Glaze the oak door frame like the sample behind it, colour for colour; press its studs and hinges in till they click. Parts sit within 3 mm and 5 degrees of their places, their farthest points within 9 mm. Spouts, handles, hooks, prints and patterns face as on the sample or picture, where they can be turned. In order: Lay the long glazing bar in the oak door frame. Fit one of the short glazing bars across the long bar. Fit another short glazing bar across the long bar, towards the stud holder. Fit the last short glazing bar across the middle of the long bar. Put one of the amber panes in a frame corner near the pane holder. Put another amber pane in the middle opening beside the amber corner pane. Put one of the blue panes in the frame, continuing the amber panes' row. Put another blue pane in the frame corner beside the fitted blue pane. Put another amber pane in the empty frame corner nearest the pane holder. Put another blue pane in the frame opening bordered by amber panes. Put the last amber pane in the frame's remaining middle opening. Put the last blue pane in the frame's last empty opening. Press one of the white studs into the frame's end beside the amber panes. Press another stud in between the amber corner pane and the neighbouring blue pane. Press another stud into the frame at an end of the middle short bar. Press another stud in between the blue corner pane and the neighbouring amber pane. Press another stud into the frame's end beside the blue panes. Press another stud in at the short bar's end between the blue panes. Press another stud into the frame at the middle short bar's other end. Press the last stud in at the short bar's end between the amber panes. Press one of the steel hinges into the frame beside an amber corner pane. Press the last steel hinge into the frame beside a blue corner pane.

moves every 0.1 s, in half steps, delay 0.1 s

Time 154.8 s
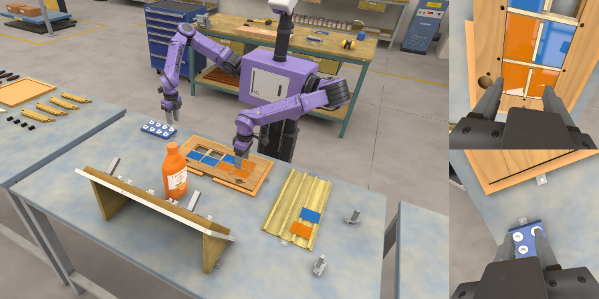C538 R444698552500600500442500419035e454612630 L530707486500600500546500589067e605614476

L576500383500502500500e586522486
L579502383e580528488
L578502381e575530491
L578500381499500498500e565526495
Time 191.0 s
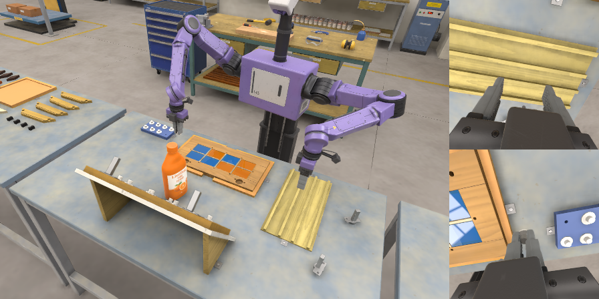C538 R454705539500600501411499546011e463596602 L587698451500600500546500589067e662627485

R616500428e543486418
R616500428e548490419
R616500428e551494420
R616500428e555498422
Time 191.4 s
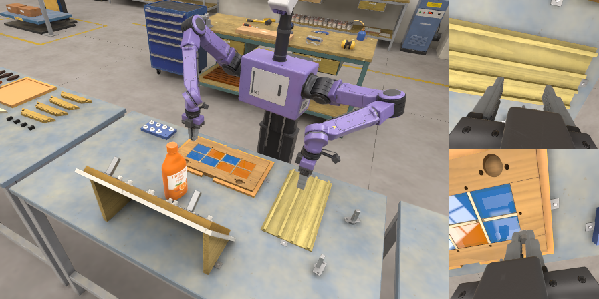C538 R474706527500600501411499546011e470594588 L587698451500600500546500589067e661626485

R616500428e558504422
R616500428e560508426
R616500428e562512429
R615500426e564516431
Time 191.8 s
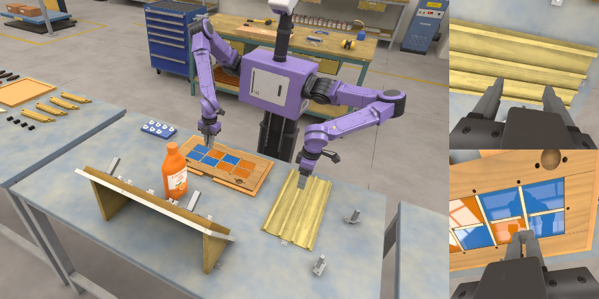C538 R494706515500600501411499546011e480594574 L587698451500600500546500589067e661627485

R616500428e566520434
R616500428e568524437
R616500428e571530440
R615500426e573534444
